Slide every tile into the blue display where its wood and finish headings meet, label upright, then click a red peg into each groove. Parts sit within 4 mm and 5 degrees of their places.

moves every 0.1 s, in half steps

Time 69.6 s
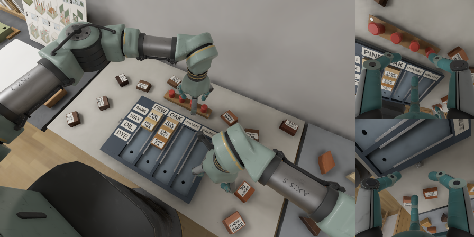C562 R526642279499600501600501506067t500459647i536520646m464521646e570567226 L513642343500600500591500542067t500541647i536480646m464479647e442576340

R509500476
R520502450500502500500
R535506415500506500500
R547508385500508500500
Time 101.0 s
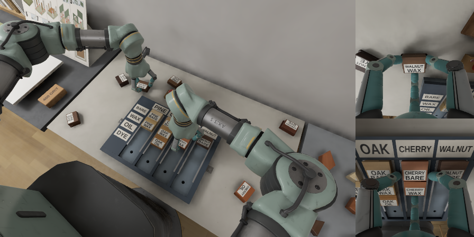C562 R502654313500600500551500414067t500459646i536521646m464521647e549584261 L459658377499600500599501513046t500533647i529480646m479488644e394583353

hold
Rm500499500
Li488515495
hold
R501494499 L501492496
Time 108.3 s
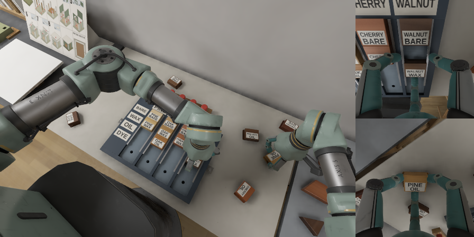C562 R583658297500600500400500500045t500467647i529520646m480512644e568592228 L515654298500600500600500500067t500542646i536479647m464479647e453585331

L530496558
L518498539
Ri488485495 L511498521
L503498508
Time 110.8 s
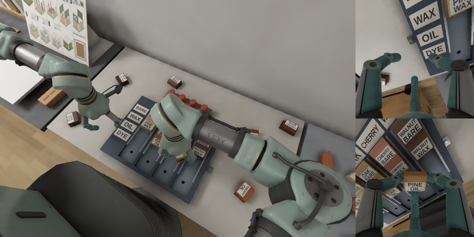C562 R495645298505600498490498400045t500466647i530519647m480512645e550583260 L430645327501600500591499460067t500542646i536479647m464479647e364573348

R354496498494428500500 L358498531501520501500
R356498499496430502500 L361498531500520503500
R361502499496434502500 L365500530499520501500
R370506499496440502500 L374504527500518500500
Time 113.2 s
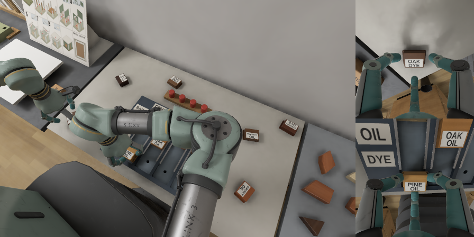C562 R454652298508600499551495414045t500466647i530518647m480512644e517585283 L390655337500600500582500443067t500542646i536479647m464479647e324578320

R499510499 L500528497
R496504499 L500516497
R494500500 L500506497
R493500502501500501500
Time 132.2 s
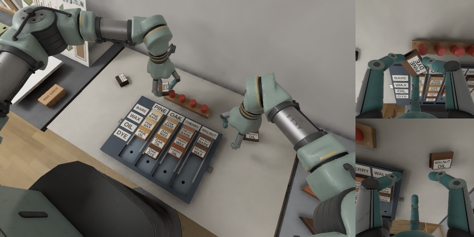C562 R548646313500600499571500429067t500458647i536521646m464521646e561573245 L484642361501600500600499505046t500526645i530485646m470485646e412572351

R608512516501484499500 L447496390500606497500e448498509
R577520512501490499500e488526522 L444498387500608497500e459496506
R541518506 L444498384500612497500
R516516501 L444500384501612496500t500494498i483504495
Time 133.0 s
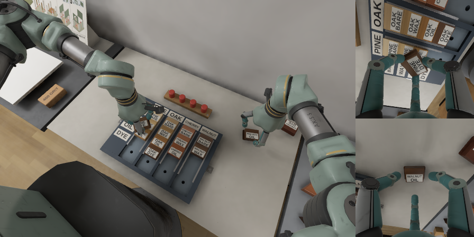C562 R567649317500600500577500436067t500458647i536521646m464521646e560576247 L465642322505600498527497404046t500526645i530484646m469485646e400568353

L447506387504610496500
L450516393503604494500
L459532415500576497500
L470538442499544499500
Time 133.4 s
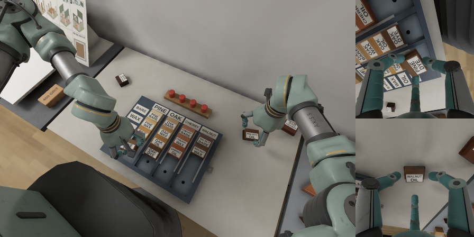C562 R567649317500600500577500436067t500458647i536521646m464521646e560576248 L455645301506600497458500409046t500526645i530484646m469485646e406567352

L485532469500518500500
L493518488
L498506496
hold
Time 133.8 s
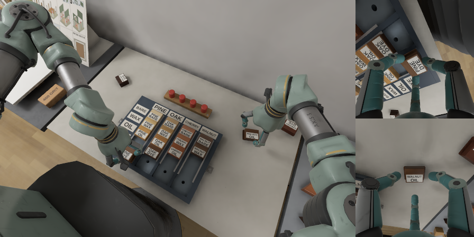C562 R567650317500600500577500436067t500458647i536521646m464521646e560576248 L454649298506600496450500413046t500526645i530484646m469485646e408571352

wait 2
L499498499
Lt500495499m517504495
L499500501
hold
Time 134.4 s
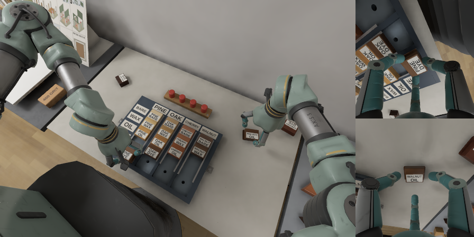C562 R567649317500600500577500436067t500458647i536521646m464521646e560576248 L454649298506600496451500413047t500526646i530484646m469485646e408571352

L499498501t500495498
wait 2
L499498499
R499498499
R497512497 L500504500503502497500
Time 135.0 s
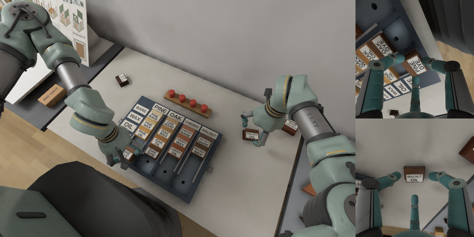C562 R567649317500600500577500436067t500458647i536521646m464521646e560576248 L454649298506600496451500413047t500526645i530484646m469485646e408571352

R496530496 L500512503503504494500
R496540496 L499516501503504494500
R497540497 L499516501
R499528499 L497510500
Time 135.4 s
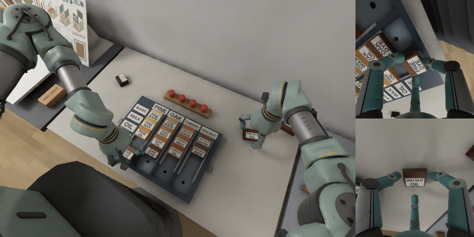C562 R567656317500600500577500436067t500458647i536521646m464521646e560580248 L454652299509600497449502414047t500526645i530484646m469485646e407573352

R500518497 L494506500
R500506497 L492502500503500500500
L490500502501500501500
L494502500503500506500
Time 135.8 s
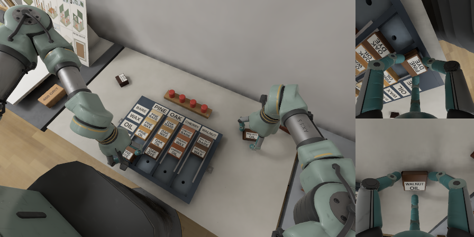C562 R567658317500600500577500436067t500458647i536521646m464521646e559582248 L453653299509600498449503414047t500526645i530484646m469485646e407573352

L499504499506500508500m518504495
L500506497507500510500i483505495m517504495
L499508499504500507500
L499504499502500504500
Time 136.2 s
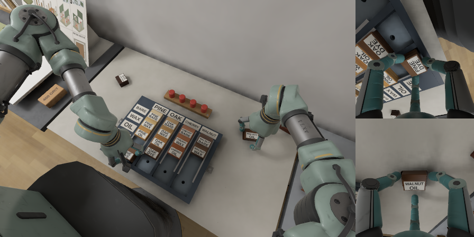C562 R567658317500600500577500436067t500458647i536521646m464521646e559582248 L453654299504600501449503414047t500526645i530484646m470485646e411573351

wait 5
Lt500496499
R496496499
hold
hold
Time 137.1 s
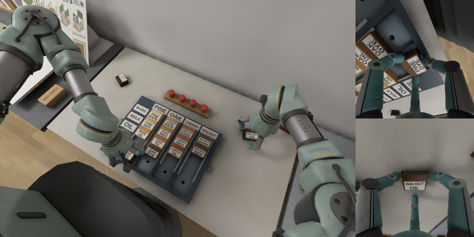C562 R567658317500600500577500436067t500458647i536521646m464521646e559582248 L453654299503600501449503414047t500526645i530484646m470485646e412573351

R497496497
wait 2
Rt500508500i494496500m506496500 Lt500498499i490503497m510503497
Rt500512500i490494500m510494500 Lt500499500i499500500m501500500
Rt500512500i490494500m510494500 Lt500501500i501499500m499499500
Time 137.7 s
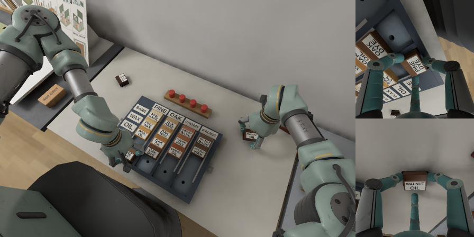C562 R567658317500600500577500436054t500465647i531519647m470517647e559582248 L453655299503600501449503414048t500526646i532484647m469484646e412573351

Rt500500499i501500500m510494500 Lt500503500i502499500m498499500
Rt500502499i499497499m507496500 Lt500504500i502498500m497498500
Rt500507498i493494498m503498499 L499498501500502500500t500510500i505496500m493496500
Rt500512497i487491496m506496496 L503498506499506504500t500512501i506495500m491493501
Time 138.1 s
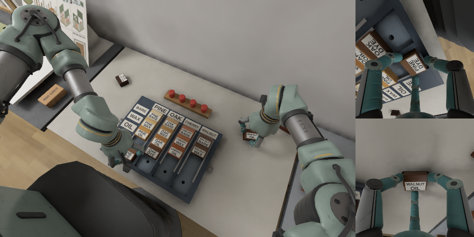C562 R567658317500600500577500436048t500466647i531520647m478513646e559582248 L453655299503600501448502414059t500533646i535481647m465482646e412573351

Rt500514496i483489494m509495495 L506496511497512506500t500513501i503497500m491493500
L512496519497510506500t500506501i500499500m495495500
Ri486487494m506497497 L515498528i498500500m498497500
L523498540500496500500m504501500
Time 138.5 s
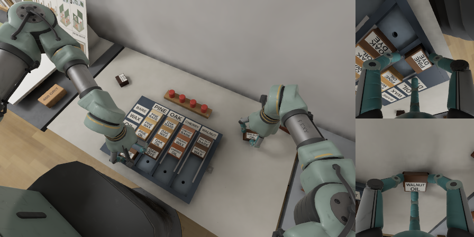C562 R567658317500600500577500436045t500467647i529521646m480511644e559582248 L455654303500600500444500417072t500542647i537479647m459476646e411571351

Ri487486495 L527498547500492500500m505503500
L528496549500488500500
L525498540500490500500
L518498528500492500500
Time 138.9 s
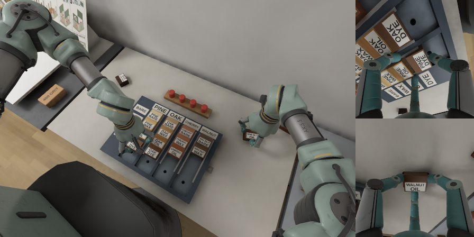C562 R567658317500600500577500436045t500467647i529520646m480511644e559582248 L460654311500600499449499414068t500542647i536479647m464479646e409570352

L512498517
Ri488485495m506498498
L500498503501498499500
hold
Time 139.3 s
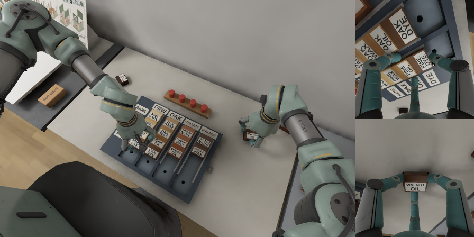C562 R567658317500600500577500436045t500467647i530520647m480512644e559582248 L461654313500600500451500413068t500543647i536479647m464479646e409570352

L499498499
hold
R497492497 L499494499t500498499
R494472495 L496476507
R487446491 L491454522500494500500
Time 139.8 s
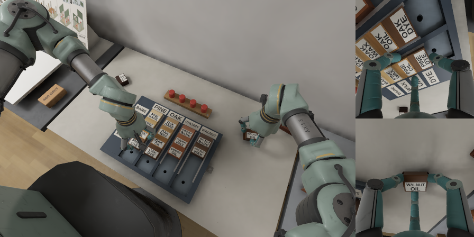C562 R567656316500600500577500436045t500467647i530520647m480512644e560581248 L461652314500600500451500413067t500542646i536479647m464479646e408569352

R465430476500504500500 L480446550500462500500
R439430460499510499500t500513496i488484494m505499498 L469454577500426500500
R416450443499514499500 L461474597500398500500
R402472435499516499500 L457488605500386500500t500501501
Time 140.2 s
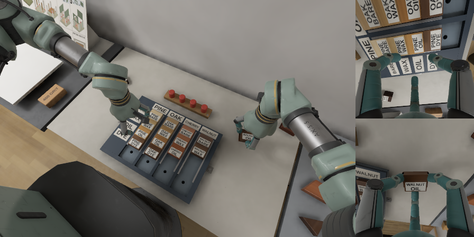C562 R556646309501600500573499432045t500467647i531519647m481512644e564573242 L456645328500600500493500400067t500541646i536479647m464479646e396565352

R391490426497516497500 L458496606500380500500
R384496422497518497500 L460498607500380500500
R377498415497518497500 L460498607501380501500
R371498409498520496500 L458498606501380501500
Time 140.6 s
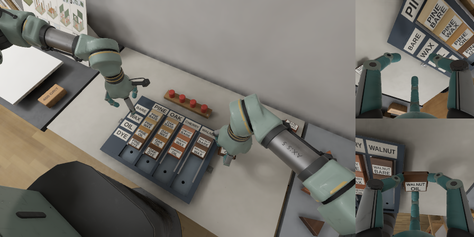C562 R536645296503600499565497424045t500467647i531519647m481512644e566572236 L449646347500600499562499422067t500542647i536479647m464479646e382569352

R368498407498520496500 L458498606501380501500
R367498408498522496500i486485494m504498499 L460498607503380500500
R370500411499520499500 L460496607503380500500
R377504415499518499500 L461498606501380501500
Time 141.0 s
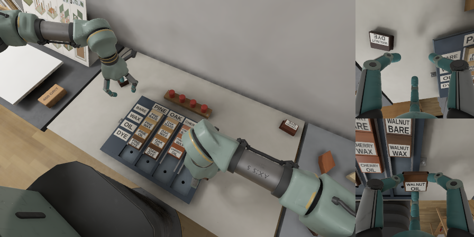C562 R513645280506600498555495417045t500467647i531519647m481512644e565574239 L442646366500600500599500484067t500542647i536479647m464479646e375572351

R402512430499514499500 L461500606500380500500
R428520449499510499500 L462504602501386501500
R459520470 L466512589503410500500
R481512485 L474518569503442500500
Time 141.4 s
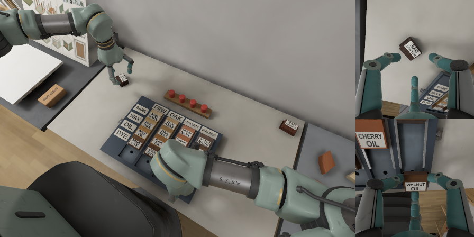C562 R501649272507600497551494414045t500467647i531519647m481512644e561580246 L435647384500600499589500546067t500542647i536479647m464479646e374575351

R496504493 L484518540503472500500
Rm503498499 L493510516
L499502501501498501500
L500498497
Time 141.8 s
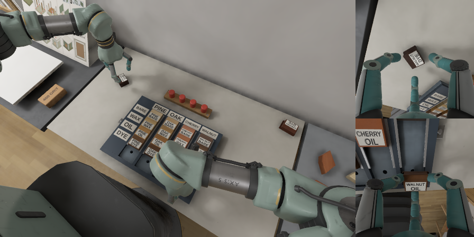C562 R500649271506600497550494414045t500467647i531519647m481512644e560580247 L434650388500600500585500553067t500542647i536479647m464479646e375577351

L500496497500500500500
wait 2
L501498496
hold
R503498497
hold
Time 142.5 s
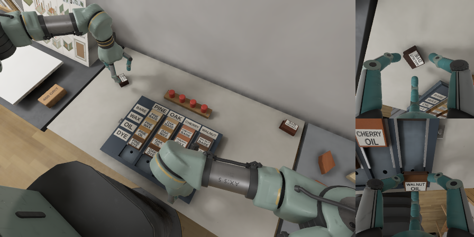C562 R500649271506600496551494414045t500467647i531519647m481512644e560580247 L434650388500600500585500553067t500542647i536479647m464479646e375577351

hold
L500496497
hold
Rm502498499
hold
R498504496 L501506496
R496512499499500499500 L503522494
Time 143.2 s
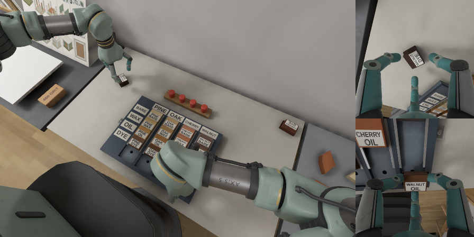C562 R501649272506600497550494414045t500467647i531519647m480512644e561581246 L434650388500600500585500553067t500542647i536479647m464479646e375577351

R493518499 L504536493
R494520500 L503540494
R496514499 L501534496
R496508499 L500522497
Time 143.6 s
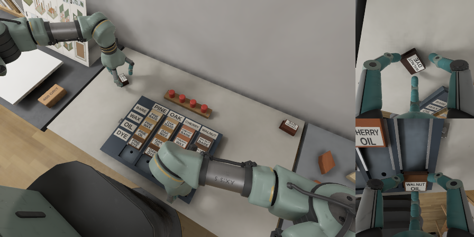C562 R500653272507600496550493414045t500467647i531519647m480512644e559583248 L435657388500600500585500553067t500542647i536479647m464479646e376581351

R494502500
R494500500 L500500497
R494500500502500504500
R499502499503500508500m502499500 L500498497
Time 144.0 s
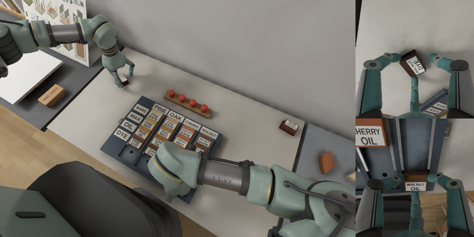C562 R499654272507600496550493414045t500468647i531520647m480512644e559584249 L435658387500600500585500553067t500542647i536479647m464479646e376581351

R500504497506500511500
R500504497506500508500
R500504497504500507500
R499502499
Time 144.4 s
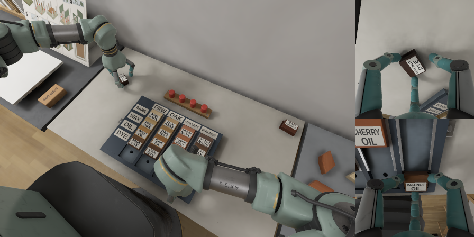C562 R499654272501600499550498414045t500468646i531520647m480513645e561586245 L435658387500600500585500553067t500542647i536479647m464479646e376582351

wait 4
L500496497
hold
hold
Rt500506499i493492498m501499500 L500496497t500491500i493504500m507504500
R497498497t500501500i499500500m501500500 Lt500487500i490506500m510506500
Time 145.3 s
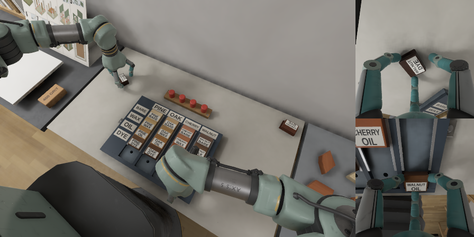C562 R499654272500600499550499414045t500468646i531521647m480513645e562586244 L435658387500600500585500553065t500540647i535480647m465480646e376581351

Rt500498500i501501500m499501500 Lt500487500i490506500m510506500
Rt500497500i502501500m497501500 Lt500487500i501500500m499499500
R500500500t500496500i503501500m496502500 Lt500499499i496501499m504501499
R503498500t500492500i507502500m488506501 Lt500498498i491503497m509503497
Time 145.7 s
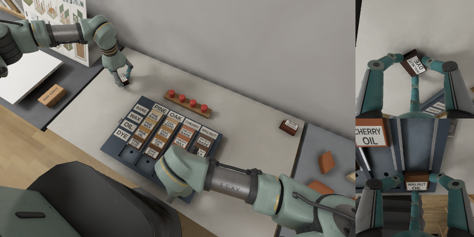C562 R499654272500600499550499414051t500466646i533523647m478514645e561586244 L435658387500600500585500553050t500526647i532483647m468483647e376581351

R509498503501508501500t500491500i508501500m488506501 Lt500496496i485508495m515508495
R513498507503516500500t500491500i508500500m489505501 Lt500492497i484508495m516508495
R518498516t500497500
R522498529t500501500 Lt500494498
